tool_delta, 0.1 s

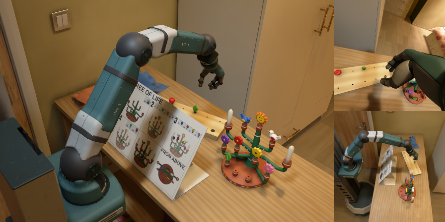R 169 759 1196, -34 92 18, 91 28 29, 31, tips 15 24 124, 21 69 125, 4 70 125. Base. Camera 1015, 1 60 80, 100 -1 0

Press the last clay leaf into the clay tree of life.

R528501510496487475501t500500500i500500500m500500500 B500500500
